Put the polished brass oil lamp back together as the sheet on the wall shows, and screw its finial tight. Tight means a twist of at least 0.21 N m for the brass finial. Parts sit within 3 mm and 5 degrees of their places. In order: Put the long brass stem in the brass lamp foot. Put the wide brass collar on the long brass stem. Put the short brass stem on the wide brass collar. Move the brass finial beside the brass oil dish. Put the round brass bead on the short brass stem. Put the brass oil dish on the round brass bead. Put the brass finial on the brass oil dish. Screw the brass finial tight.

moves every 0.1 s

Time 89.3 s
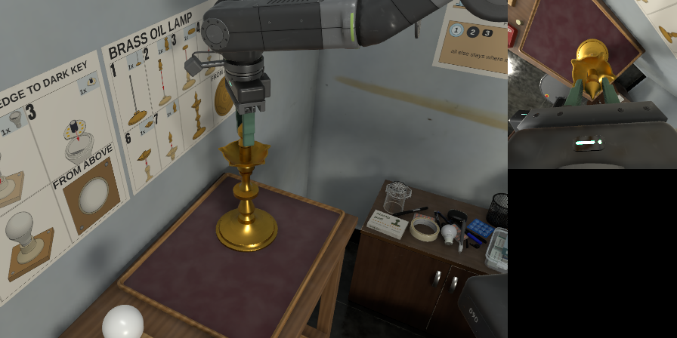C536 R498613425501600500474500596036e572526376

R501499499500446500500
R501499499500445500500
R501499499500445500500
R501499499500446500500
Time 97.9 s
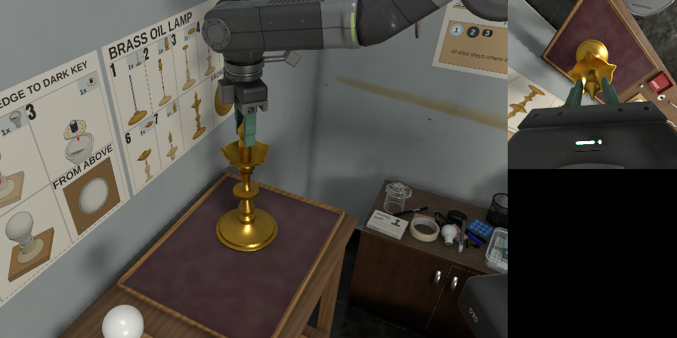C536 R498613425500600500544500410036e572526376

R501499499500446500500
R501499499500446500500
R501499499500446500500
R501499499500446501500
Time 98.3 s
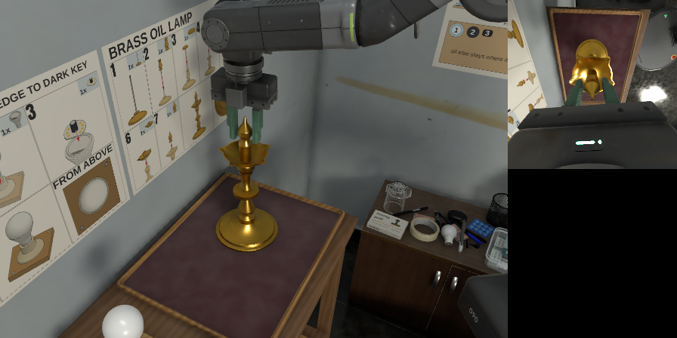C536 R498613425500600500596499471036e572526377

R501499499500446501500
R502498499500446500500
R501499499500446500500
R501499499500446500500
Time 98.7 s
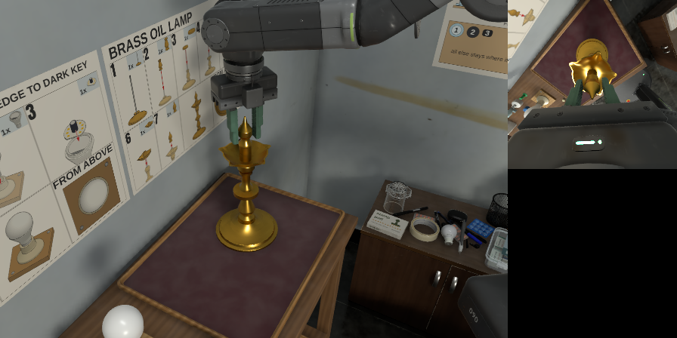C536 R498613425500600499586500551036e572526377

R501499499500449500500
R501499499500468501500
hold
R502499500500499500500
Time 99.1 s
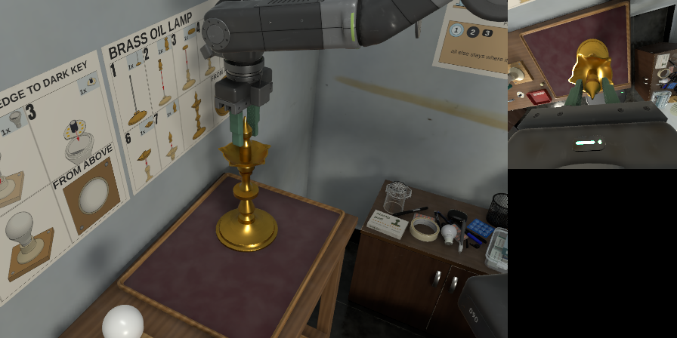C536 R498613425500600500560500580036e572526376

R501499499500500500464
R501499499
hold
hold
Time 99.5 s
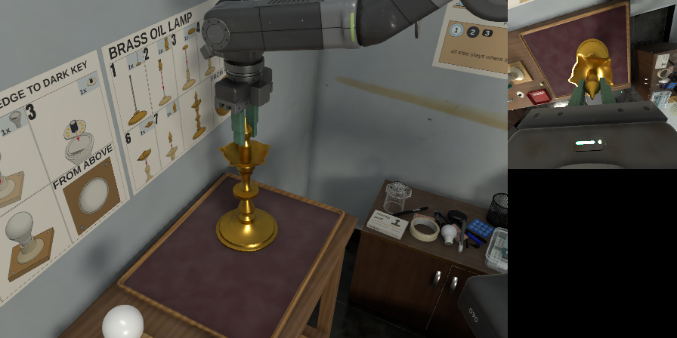C536 R498613425500600499560500580027e572526377

R501499499500504500500
R501499499500523500500
R501499499500543500500
R501499499500552500500
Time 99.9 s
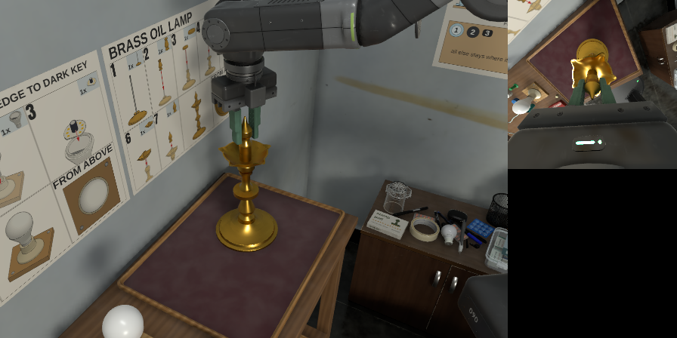C536 R498613425500600499583500555027e572526377

R501499499500553500500
R501499499500553500500
R502499499500553500500
R502499499500553500500
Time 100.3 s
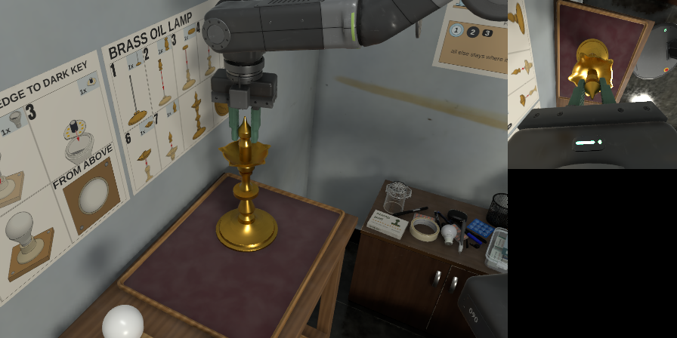C536 R498613425500600500595500468027e572526376

R502499499500554500500
R502499499500554500500
R502499499500553499500
R502499499500553500500
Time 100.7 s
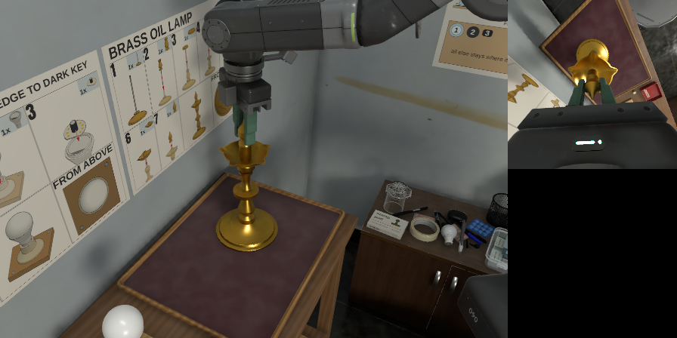C536 R498613425500600500541500409027e572526376

R502499499500553500500
R502499499500553500500
R502499499500554500500
R502499499500554500500
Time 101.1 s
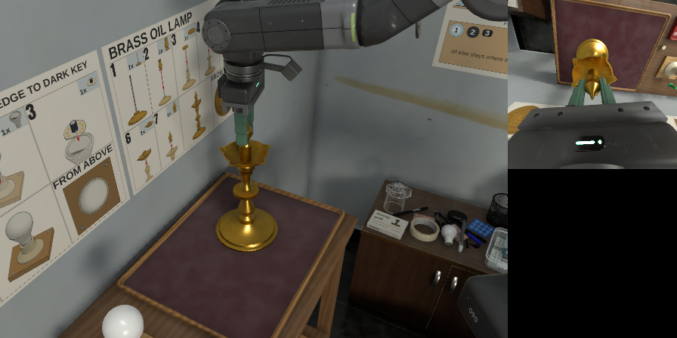C536 R498613426500600500461500408027e572526376

R502499499500553500500
R502499498500553500500
R502499498500553500500
R502499498500553500500
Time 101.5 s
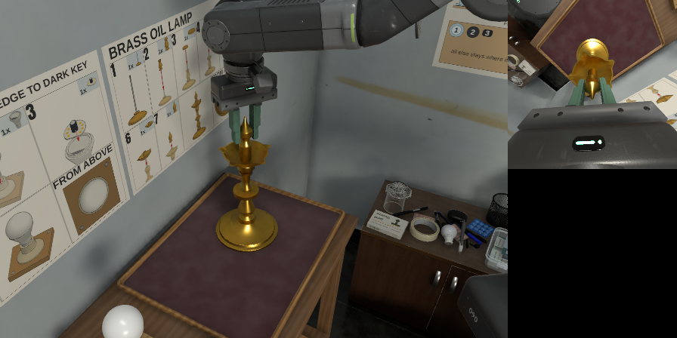C536 R498613426500600501407500464027e572526376

R502499498500554500500
R502499498500554500500
R502499498500553500500
R502499498500553500500
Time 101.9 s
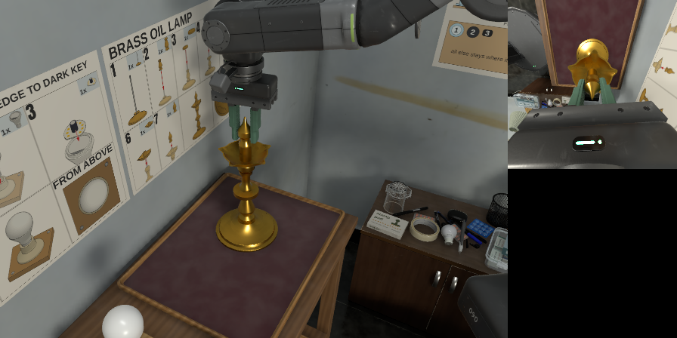C536 R498613426500600500410500544027e572526376

R501499498500552500500
R501499498500546500500
R501499498500539500500
R501499499500536500500
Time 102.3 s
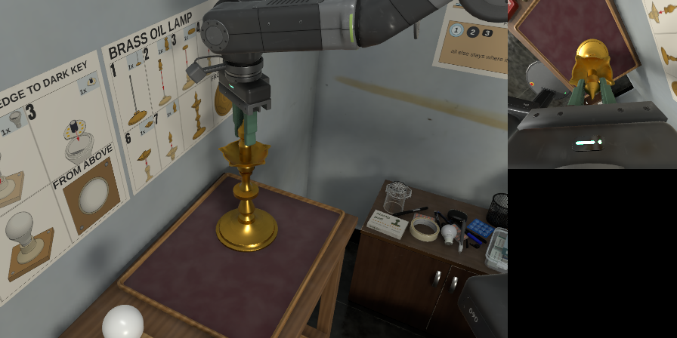C536 R498613425501600500455500589027e571526376

R502499499500535501500
R502499499500535501500
R502499499500533500500
R501499499500521499500
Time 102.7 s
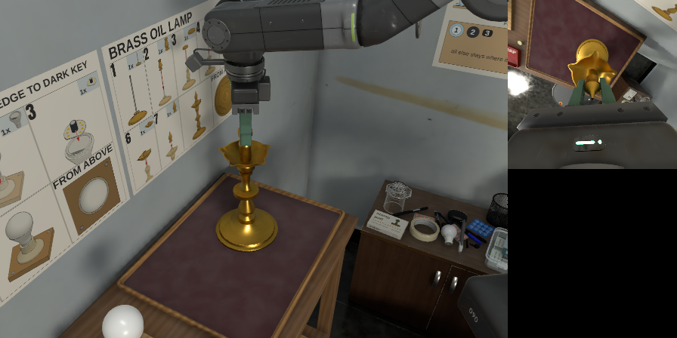C536 R498613425500600500501500600027e572526376

hold
R501499499
hold
R501499499500501501515
R501499499500501501509
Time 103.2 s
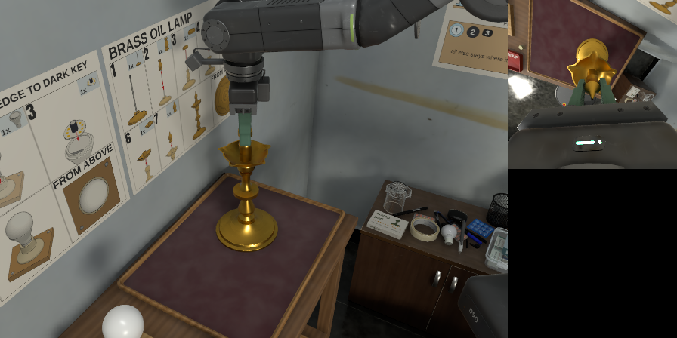C536 R498613425501600500503500600027e572526376

R501499499500501500500
hold
hold
hold
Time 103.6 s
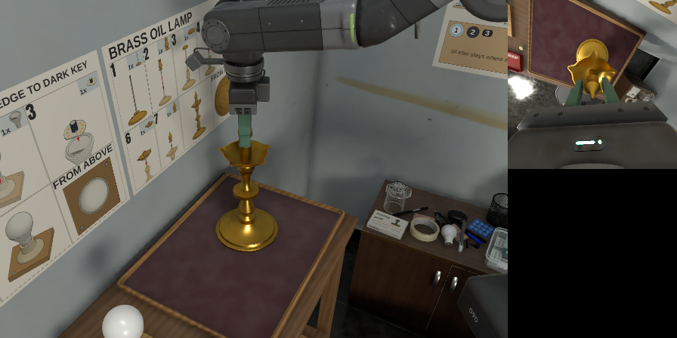C536 R498613425500600500504500600036e572526376

hold
hold
R501488499500500500514
R501476499
R502467498
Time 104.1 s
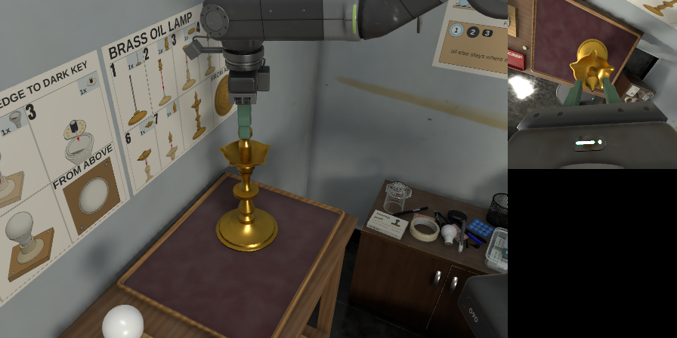C536 R498608425500600500504500600039e573525376

R504464497501499501540
R513467493503497505540
R523474488505494508500
R530484484506492510500
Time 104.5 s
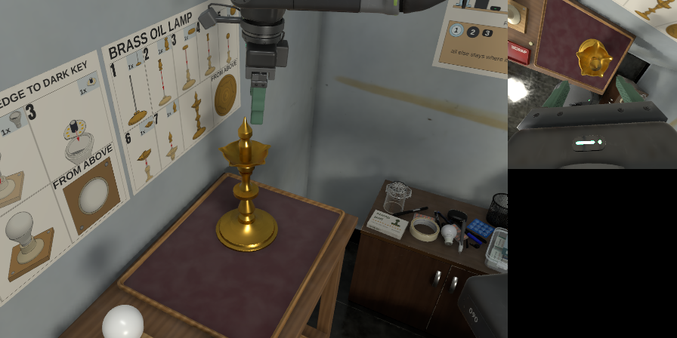C536 R505594422491600505498495600090e584518371

R532492482507491510500
R532496482508491510500
R530496483508491510500
R527496485507492509500
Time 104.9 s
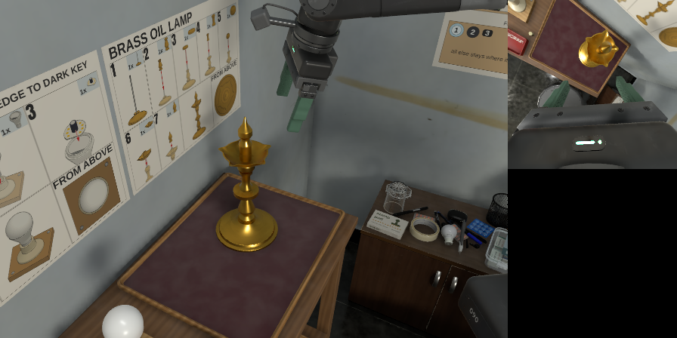C536 R518592414475596514486482597090e606509361

R522496488506494507500
R516497491504496505500
R511498494502497503500
R505500497501499501500
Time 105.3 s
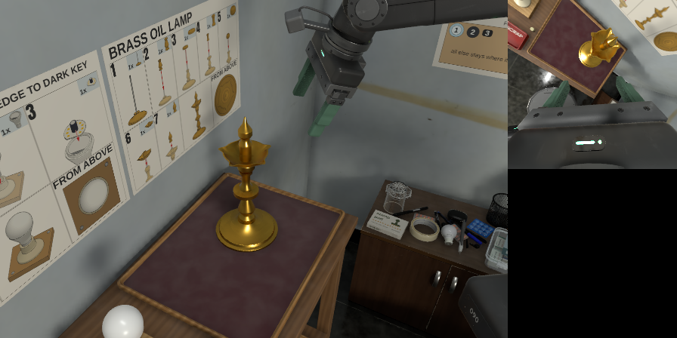C536 R524591411468593518482476595090e618506356

R502500499
R500500499
hold
hold
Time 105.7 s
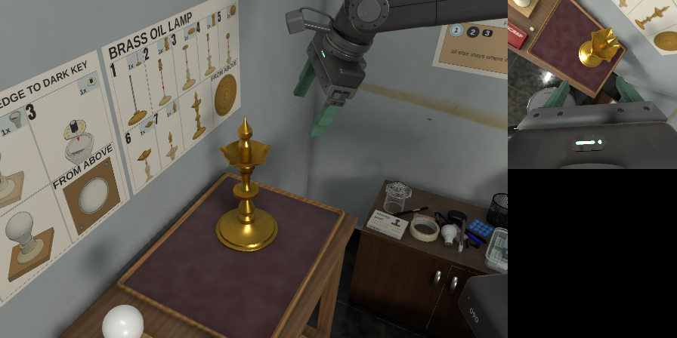C536 R524591411468593518482475595090e618506356

hold
hold
hold
hold
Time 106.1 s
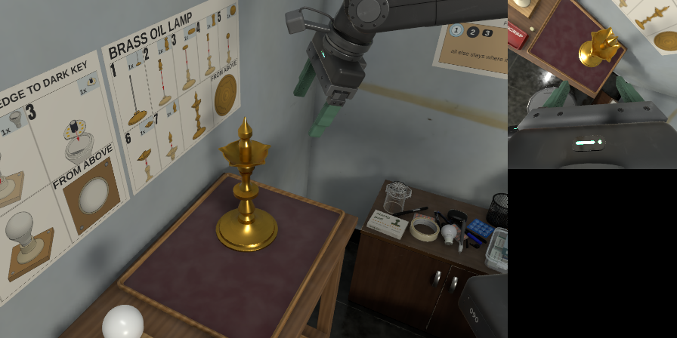C536 R524591411468593518482475595090e618506356

done
